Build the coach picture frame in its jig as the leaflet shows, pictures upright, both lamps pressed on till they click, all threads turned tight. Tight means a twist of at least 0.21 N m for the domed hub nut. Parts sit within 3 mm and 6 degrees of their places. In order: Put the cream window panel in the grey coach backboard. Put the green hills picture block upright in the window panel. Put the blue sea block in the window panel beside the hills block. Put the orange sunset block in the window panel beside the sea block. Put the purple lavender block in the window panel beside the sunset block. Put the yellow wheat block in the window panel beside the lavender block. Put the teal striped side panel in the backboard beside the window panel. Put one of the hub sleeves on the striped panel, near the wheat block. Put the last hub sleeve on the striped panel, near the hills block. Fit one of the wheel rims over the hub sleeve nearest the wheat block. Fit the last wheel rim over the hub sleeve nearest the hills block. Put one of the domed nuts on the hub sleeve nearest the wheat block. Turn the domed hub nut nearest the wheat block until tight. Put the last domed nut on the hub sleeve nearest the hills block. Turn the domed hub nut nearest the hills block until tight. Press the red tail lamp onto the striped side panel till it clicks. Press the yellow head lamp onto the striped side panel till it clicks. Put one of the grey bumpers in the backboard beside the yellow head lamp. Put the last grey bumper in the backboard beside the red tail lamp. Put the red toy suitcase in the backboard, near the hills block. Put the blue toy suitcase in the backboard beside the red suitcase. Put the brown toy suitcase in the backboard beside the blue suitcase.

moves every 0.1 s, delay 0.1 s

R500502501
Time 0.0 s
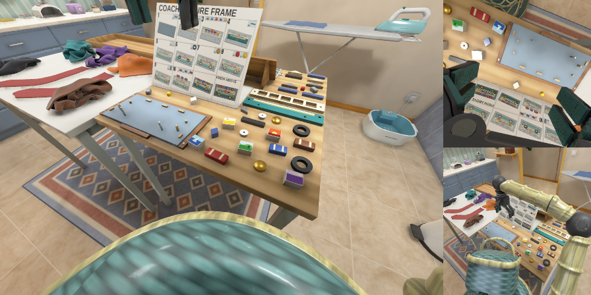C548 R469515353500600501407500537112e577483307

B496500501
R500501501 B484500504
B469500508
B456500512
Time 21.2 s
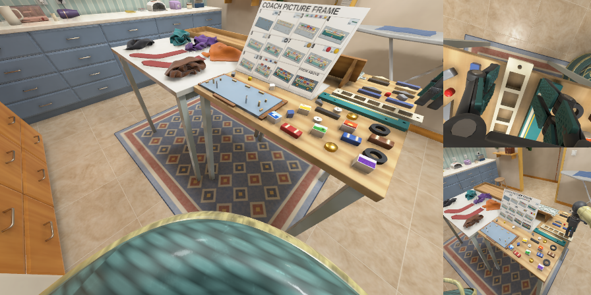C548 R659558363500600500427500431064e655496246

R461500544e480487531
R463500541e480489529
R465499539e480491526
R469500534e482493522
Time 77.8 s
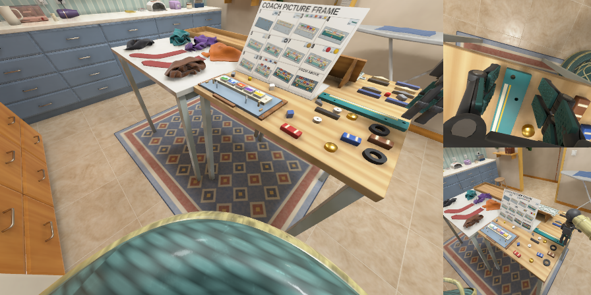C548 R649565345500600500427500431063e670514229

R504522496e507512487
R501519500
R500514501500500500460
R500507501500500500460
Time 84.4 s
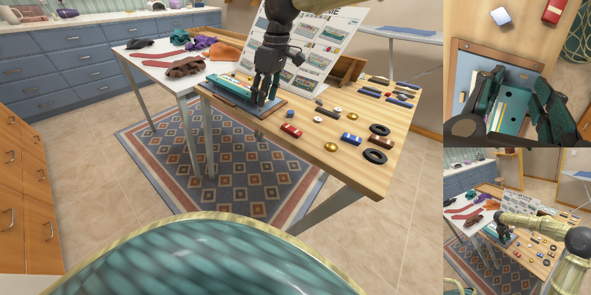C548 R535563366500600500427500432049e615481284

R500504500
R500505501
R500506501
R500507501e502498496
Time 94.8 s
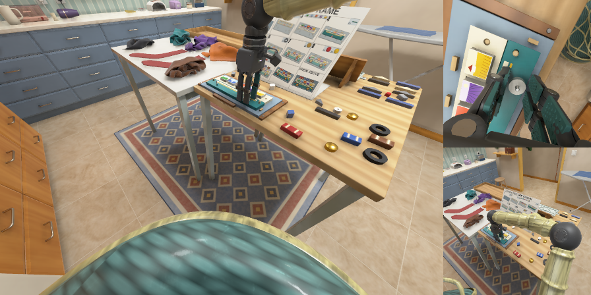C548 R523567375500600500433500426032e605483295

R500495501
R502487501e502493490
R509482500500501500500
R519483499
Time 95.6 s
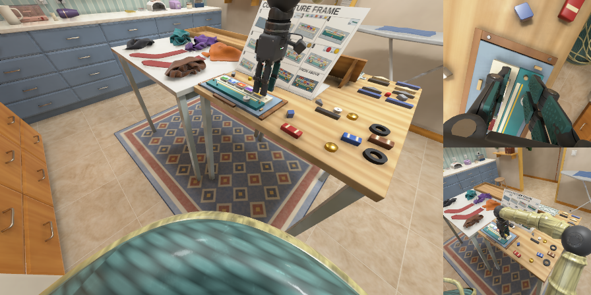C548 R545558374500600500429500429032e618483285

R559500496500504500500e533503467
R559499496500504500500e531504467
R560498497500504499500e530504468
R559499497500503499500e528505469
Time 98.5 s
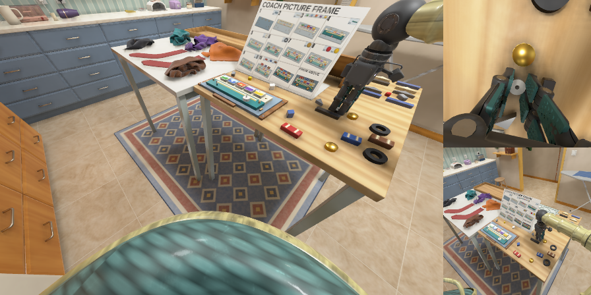C548 R606572367500600499421500439021e652499260

R500485501
R499475501
R497471502e495488489
R482472507e489485498
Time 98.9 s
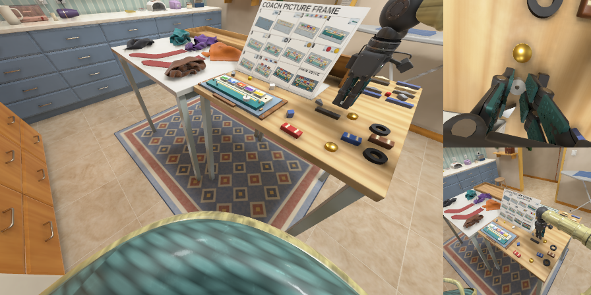C548 R604561367500600500421500439020e650496259

R464478513500500500500e481482509
R449488518e473480518
R442496520e470482523
R441501522e468484526
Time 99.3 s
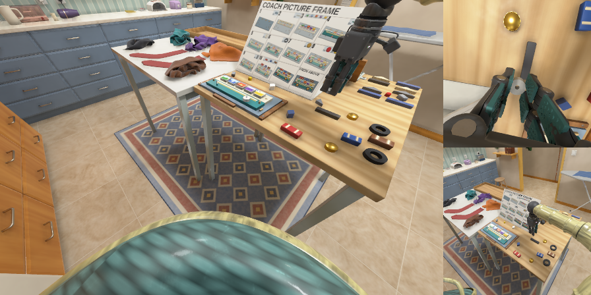C548 R582556374501600500421500438020e639490269

R440502522e466485526
R440502522e465487526
R441502523e464488526
R441504523e462490526
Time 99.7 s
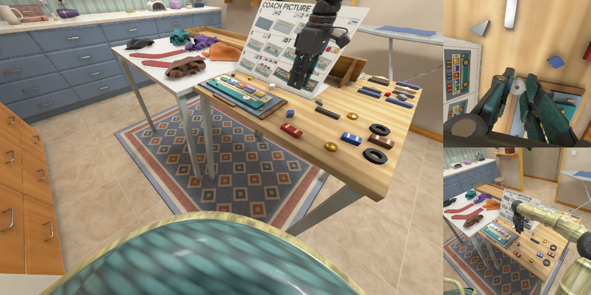C548 R560556382501600499421500439020e623486284

R441503523e460491525
R441503522e459493525
R441503523e457494524
R441504523e456496523
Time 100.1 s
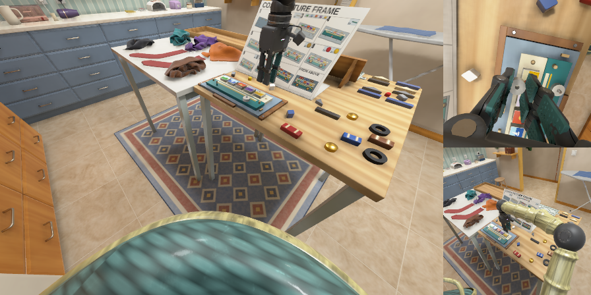C548 R531557392500600499421500439020e604485298

R441503523e454498522
R442503522e454500521
R444503522e455502519
R451503520e459502515
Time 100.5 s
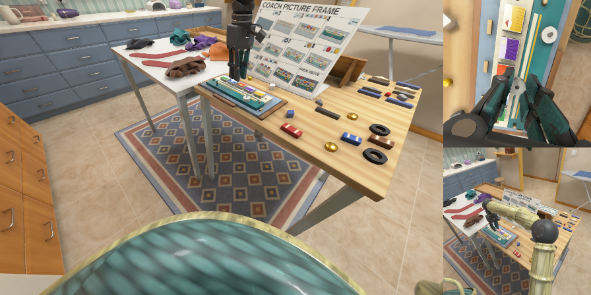C548 R506557401500600499421500439020e584488310

R459503516e465501510
R472507512
R483511509
R492510505
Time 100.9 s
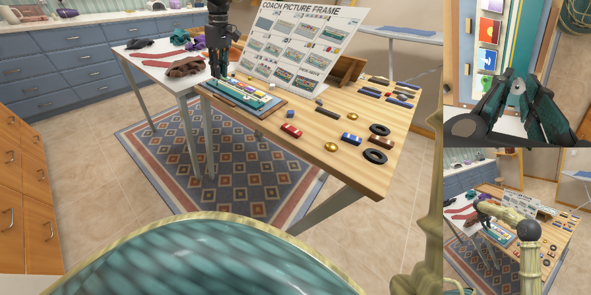C548 R495559405500600500421500439020e572491315

R498507502
hold
hold
hold
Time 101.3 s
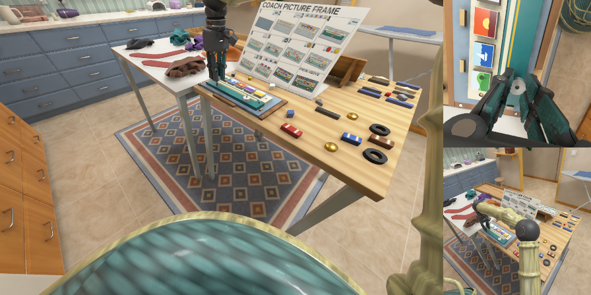C548 R495561405500600500421500439020e572491316

R500502501
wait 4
R501502501
hold
hold
hold
R499502501
R499503501
R499504501
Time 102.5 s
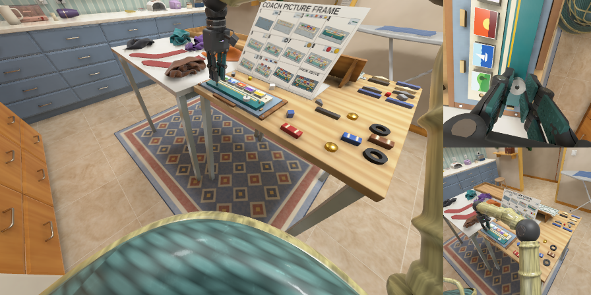C548 R495561405500600500421500439020e571492316

hold
R500504502
R500505502
R500505501
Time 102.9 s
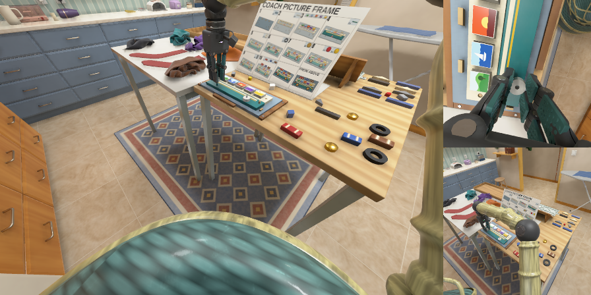C548 R494562405500600500421500439020e571492316

hold
hold
hold
R500504501
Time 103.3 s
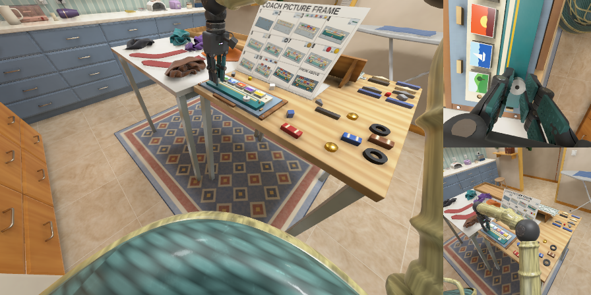C548 R494563405500600500421500439020e571492316

R499506500
R499507500
R499507501
R500505501
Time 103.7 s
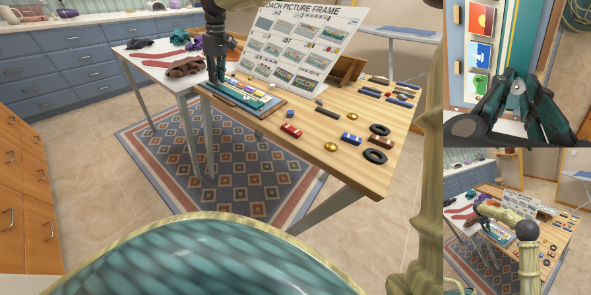C548 R494564405500600500421500439020e571492317

R501504502
R502502502
R502502502
R501503501
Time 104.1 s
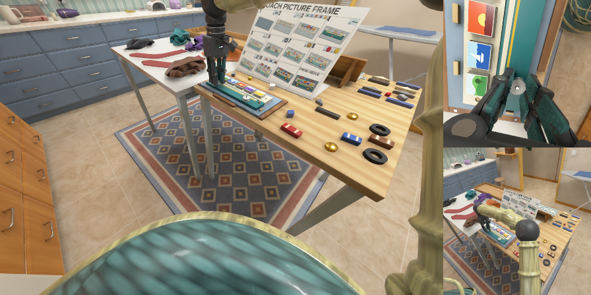C548 R494565405500600500421500439020e572493317

R500504501
hold
hold
hold
R500504501
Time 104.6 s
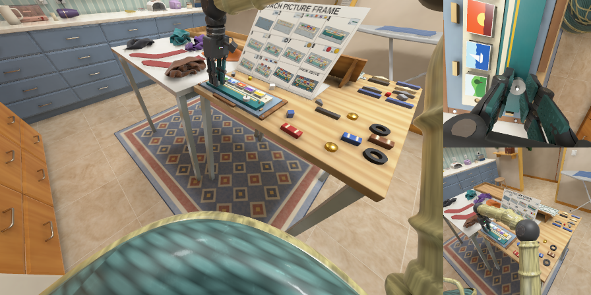C548 R494566405500600500421500439020e571493317

R500505501500500500511
hold
hold
R500502501
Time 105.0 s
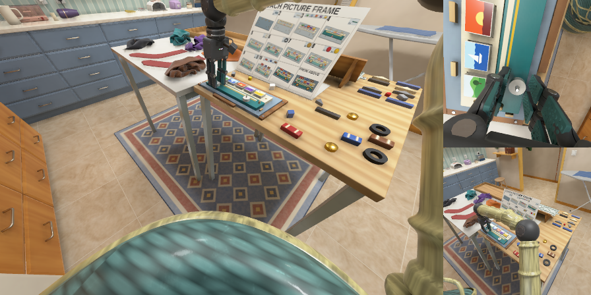C548 R494566405500600500421500439032e571493317

R500501501
R500494501e502493494
R502487500
R508483495
R515484488500500500527
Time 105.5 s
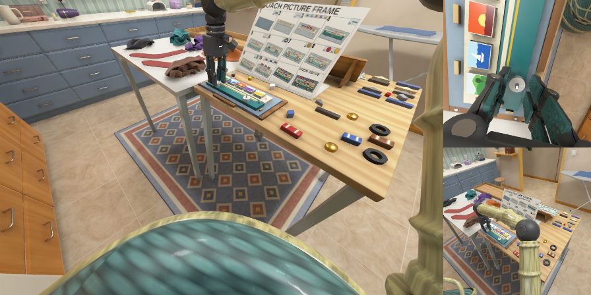C548 R495563405500600500421500439032e573491315

R527490478
R538497471e541479468
R545500465e547480464
R547501463e548481460
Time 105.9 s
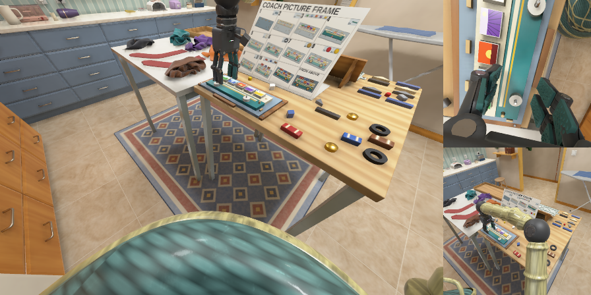C548 R510559392500600501421500439059e589485305

R547501462e546483458
R547501462e545486456
R547502462e544488455
R548502462e543491453
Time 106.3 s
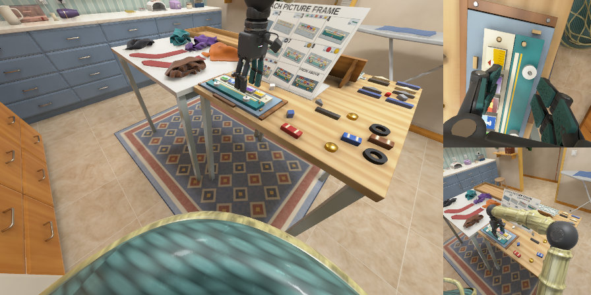C548 R528559377500600501421500439059e609480289

R548502462e542493452
R548501462e540496450
R547501462e539499449
R547502462e539503448
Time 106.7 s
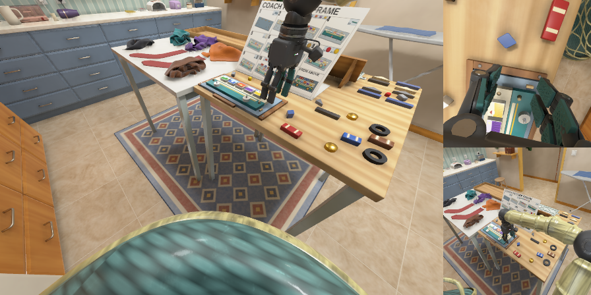C548 R551559359500600501421500439059e627480270

R548502462e538505447
R548502462e536508445
R547501462e535511444
R547501462e534515443
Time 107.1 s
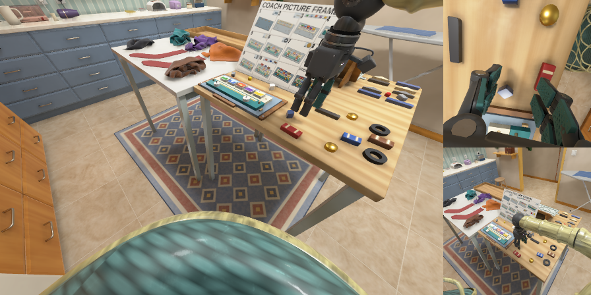C548 R571559342500600501421500439059e644486250

R546501463e532518444
R545502465e529521446
R539502470e524521451
R533501475
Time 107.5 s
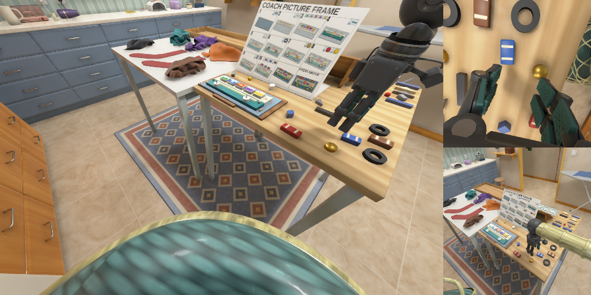C548 R590559327499600501421500439059e657495230

R525501481
R518501486
R510504493
R504505499
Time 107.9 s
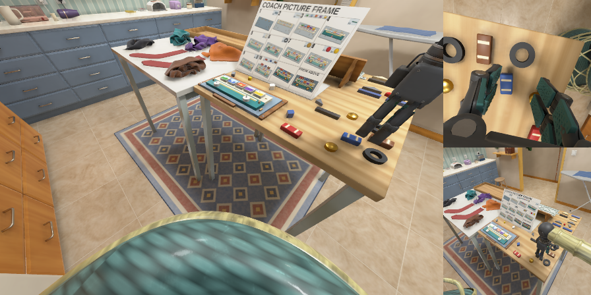C548 R598559320499600501421500439059e662500220

hold
hold
hold
hold
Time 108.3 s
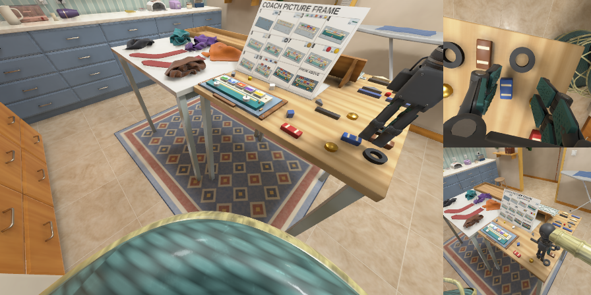C548 R598560320500600500421500439059e662500221

hold
hold
R500501502
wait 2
R500501501
hold
R502502498
R505505493
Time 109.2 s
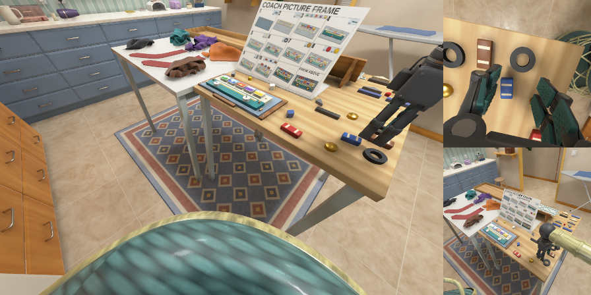C548 R599560320500600500421500439059e662501220

R509510488e510515480
R512516484e519530480
R511521486e520533484
R506524493e513523490
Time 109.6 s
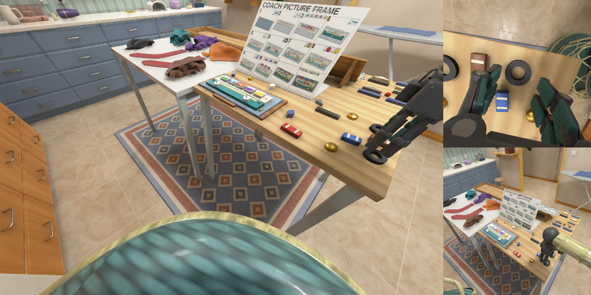C548 R603566314500600500421500439059e668511215

R501522499
R499517501
R500511501500500500460
R500505501500500500460
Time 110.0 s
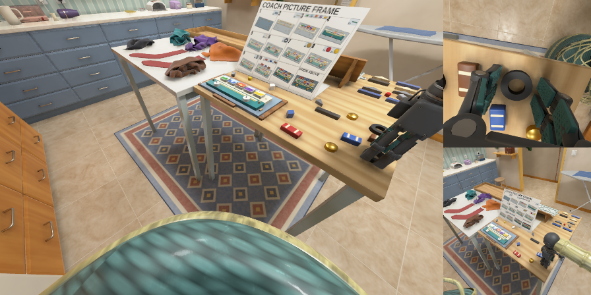C548 R603573313500600500421500438058e670514216

R500502501500500500460
R500501501500500500490
R500501502499500500490
R500501502499500500490
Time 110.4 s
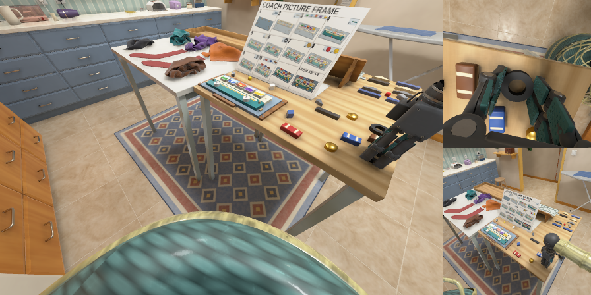C548 R603573313500600500421500438045e670514216

hold
hold
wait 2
R500494501
R500485501
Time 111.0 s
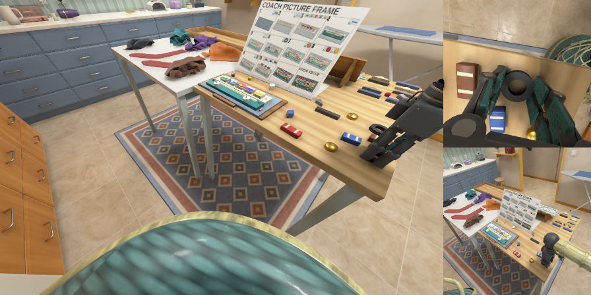C548 R603573313500600499421500438045e670513216

R500475501
R497471503500499500500
R485473513e489481507
R470480524500499500500
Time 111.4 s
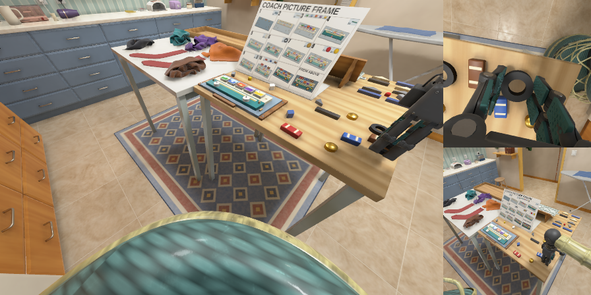C548 R602562314500600500422500438045e667508217

R459490534
R453498538500498500500e473466543
R451502540e471470546
R450503541500498501500e469473545
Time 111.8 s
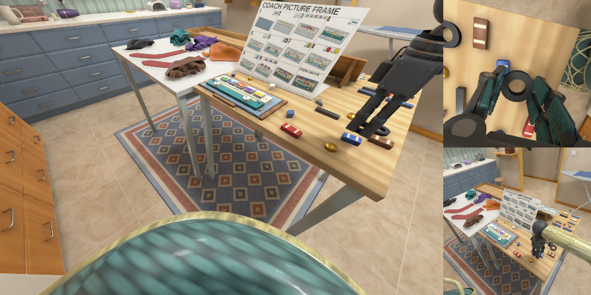C548 R582557330501600499423500436045e654493238

R449502540501498501500e467476544
R450502540501498501500e466479543
R451502540e464481543
R450502540501499501500e462484542
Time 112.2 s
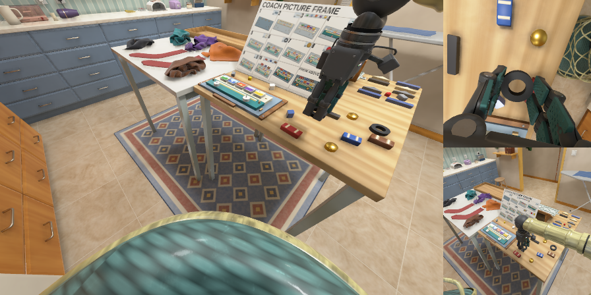C548 R563557344500600499425500434045e639485260

R450502541501498501500e460487541
R451502541e459490540
R452503540500499500500e459492538
R453503538501498500500e459494534
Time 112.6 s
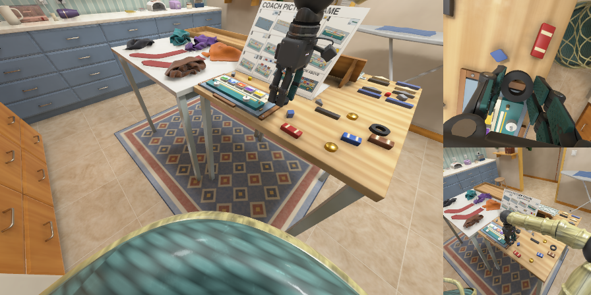C548 R539557363500600499426500433045e621482280

R459504534e464496528
R467506528501499501500e470498522
R478512519e481499514
R488516510e491499506
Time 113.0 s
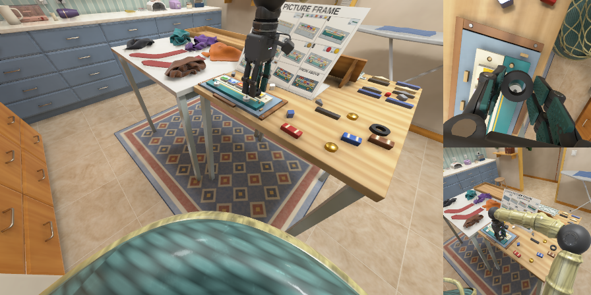C548 R525559374500600499427500431045e607483293

R496513505
R500509502
hold
hold
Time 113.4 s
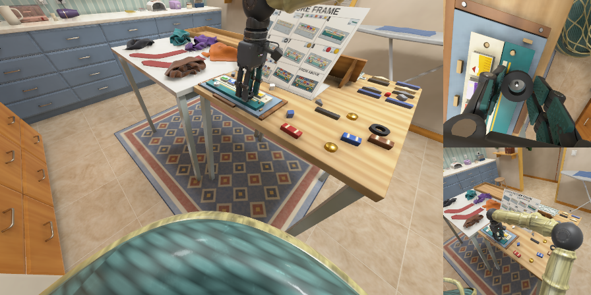C548 R523563375500600500427500431045e607484295

hold
R500503501
R500505502
R501506501
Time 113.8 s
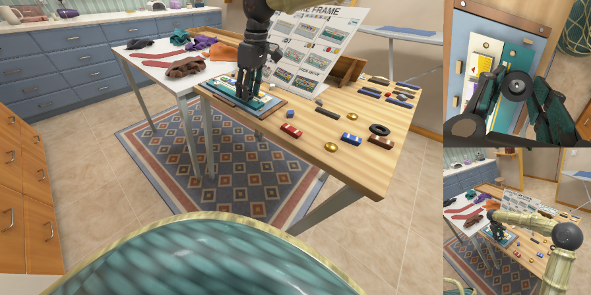C548 R523564375500600500427500431045e607484295

hold
R500503500
R499502501
R499502502
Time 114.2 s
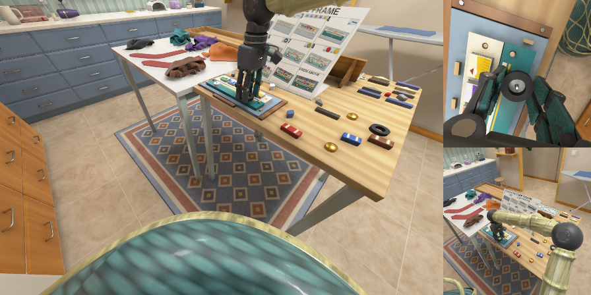C548 R523565375500600500427500431045e607484295

R500502503
R501502502
R502502501
R501503500
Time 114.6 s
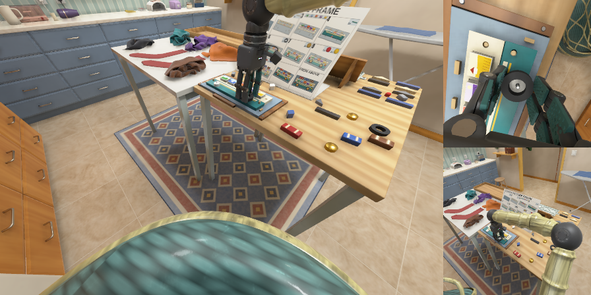C548 R523565375500600500427500431045e607484295

R500504500
hold
R500502501
hold
hold
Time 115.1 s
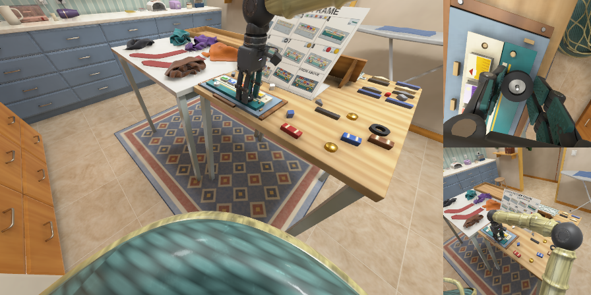C548 R523565375500600500427500431045e607484295

R500504501
R500505501
R500505501
R500504501500500500510
hold
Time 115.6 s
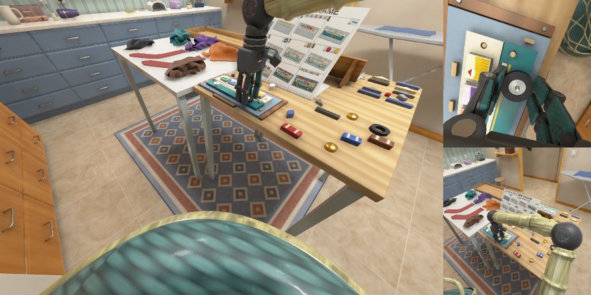C548 R523567375500600500427500431045e607485296

hold
hold
R500500501
R500494501
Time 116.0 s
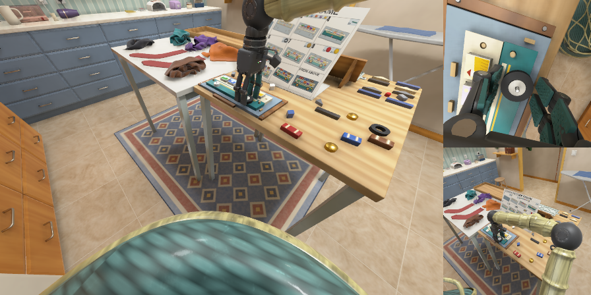C548 R523567375500600500427500431055e607485296

R502486501e501493490
R511483498e509493484
R524484494500499500504e517492478
R539490489e528494471
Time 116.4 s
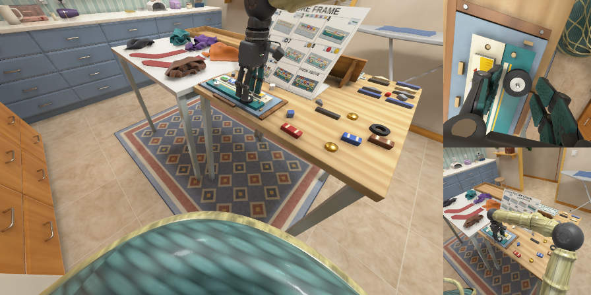C548 R528560374500600500428500431057e611483291

R550497485499499500500e537499465
R558502483499499500500e542503462
R560502482500498500500e542505459
R560501482e541506458
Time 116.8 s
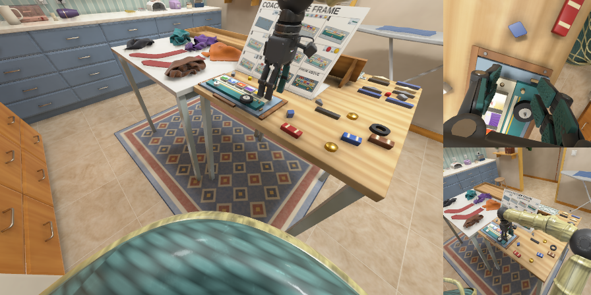C548 R551559367499600500429500429059e628486278

R561501482499499499500e539508457
R562502483499499499500e537510457
R561502482499498499500e535512456
R561502482e533514455
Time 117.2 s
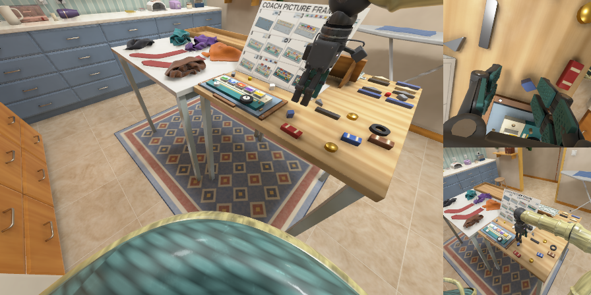C548 R574559360499600500430500428059e645493262

R560501483500499500500e531515455
R560501483500498500500e529516456
R558501483499498499500e525517459
R551502485e520516464
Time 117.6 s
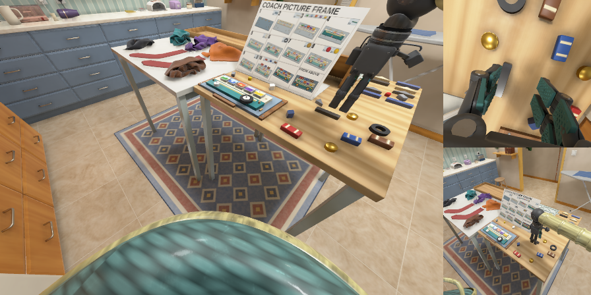C548 R603559351499600500432500426059e658501247

R543502488499499499500e516513469
R533501492
R523502494
R512503498
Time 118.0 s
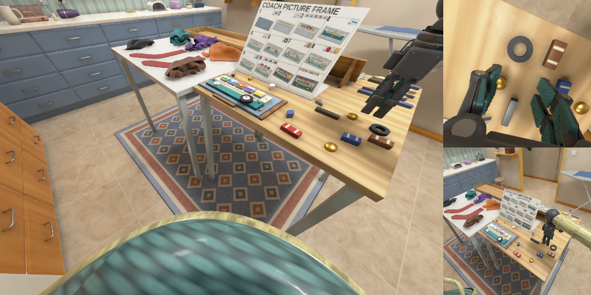C548 R617559347499600500433499426059e664506238

R504504500
hold
hold
hold
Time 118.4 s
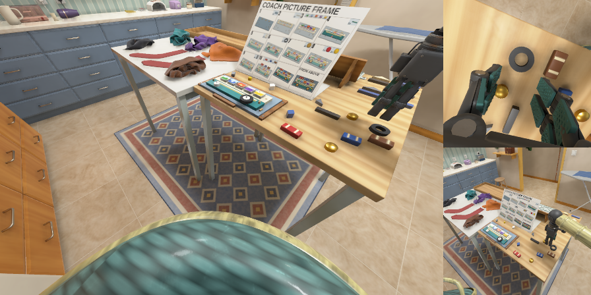C548 R619560346500600500433500426059e664507238

R505505497
R510508493
R515514488
R515519488e512516477
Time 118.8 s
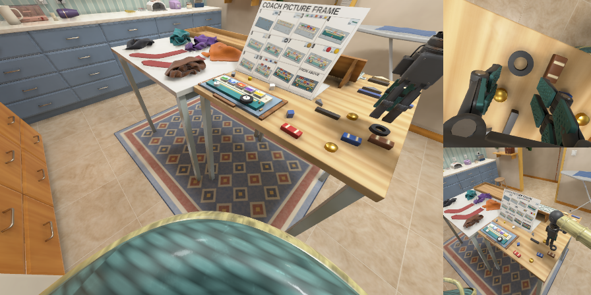C548 R623563343500600500433500426059e666509234

R510523492
R504524497
R500520500
R500514501500500500460
